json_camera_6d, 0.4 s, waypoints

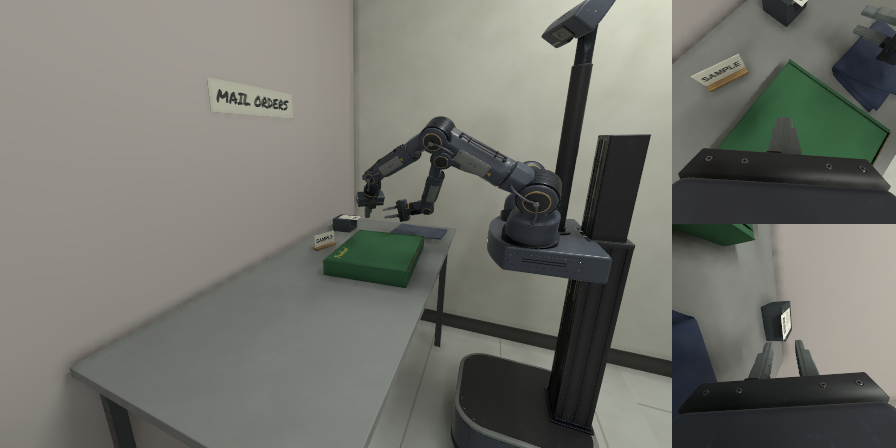R 272 -58 1681, -87 14 48, -24 -96 -15, 31. L 140 -42 1382, -6 68 73, 99 -7 15, 0. Base. Camera 520, -2 -96 -27
{"right": {"position": [0.272, -0.058, 1.681], "rotation": [-0.437, 0.250, -0.864, -0.243, -0.958, -0.154], "gripper": 0.031}, "left": {"position": [0.140, -0.042, 1.382], "rotation": [-0.155, -0.727, 0.669, 0.986, -0.073, 0.149], "gripper": 0.000}, "base": [0.000, 0.000, 0.000]}

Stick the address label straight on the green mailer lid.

{"right": {"position": [0.273, -0.060, 1.680], "rotation": [-0.437, 0.251, -0.863, -0.241, -0.958, -0.157], "gripper": 0.031}, "left": {"position": [0.141, -0.043, 1.381], "rotation": [-0.155, -0.731, 0.665, 0.986, -0.070, 0.153], "gripper": 0.004}, "base": [0.065, -0.024, 0.000]}
